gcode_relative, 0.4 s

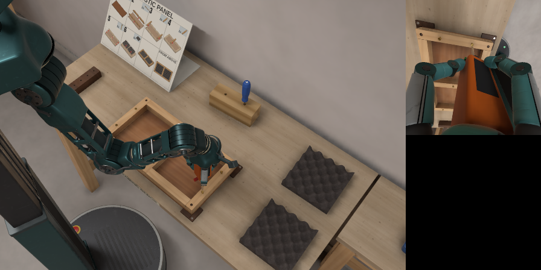R 402 -206 201, -4 -1 -100, -100 -2 4, 39, tips 0 -23 150, 25 15 152, -27 15 152. Base. Camera 101 -745 1351, 26 48 -84, 87 -48 0

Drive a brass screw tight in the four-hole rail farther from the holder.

G91 G1 X0.1 Y-0.2 Z-2.5 A-0.1 B0.1 C-0.2 S24.1
